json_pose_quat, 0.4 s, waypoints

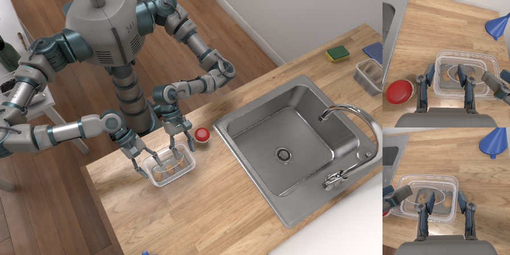R 540 -109 118, 70 21 -68, 15 -98 -14, 52. L 546 20 119, 71 -9 -70, 1 -99 14, 52. Base. Camera 852 -152 991, -38 25 -89, 52 85 1
{"right": {"position": [0.540, -0.109, 0.118], "rotation": [0.093, -0.915, -0.045, -0.390], "gripper": 0.052}, "left": {"position": [0.546, 0.020, 0.119], "rotation": [0.062, 0.921, 0.031, 0.382], "gripper": 0.052}, "base": [0.000, 0.000, 0.000]}

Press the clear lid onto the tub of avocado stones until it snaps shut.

{"right": {"position": [0.538, -0.099, 0.109], "rotation": [0.106, -0.914, -0.050, -0.390], "gripper": 0.050}, "left": {"position": [0.544, 0.016, 0.111], "rotation": [0.074, 0.921, 0.029, 0.382], "gripper": 0.050}}
